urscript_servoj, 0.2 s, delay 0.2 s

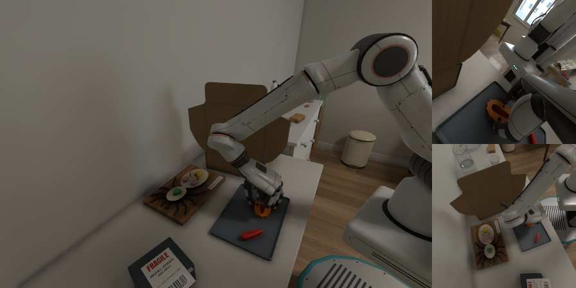R joints -40 35 92 -33 110 147, 415 282 27, -1 0 -100, -80 -60 1, 30, tips 21 32 177, 21 104 178, 9 61 95, -14 57 85, -30 57 77. Torso joints 429. Camera 86 725 549, 71 -53 -46, -61 -79 -3
servoj([-0.6985, 0.6192, 1.6014, -0.5794, 1.9125, 2.5703])
rq_move(200)
set_thumb([0.021, 0.032, 0.177])
set_index([0.021, 0.104, 0.178])
set_middle([0.009, 0.061, 0.095])
set_ring([-0.014, 0.057, 0.085])
set_little([-0.030, 0.057, 0.077])
set_torso([0.429])

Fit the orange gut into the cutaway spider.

servoj([-0.7091, 0.5557, 1.5870, -0.6572, 2.0029, 2.4944])
rq_move(228)
set_thumb([0.022, 0.044, 0.175])
set_index([0.022, 0.092, 0.176])
set_middle([0.009, 0.062, 0.090])
set_ring([-0.015, 0.058, 0.081])
set_little([-0.030, 0.059, 0.073])
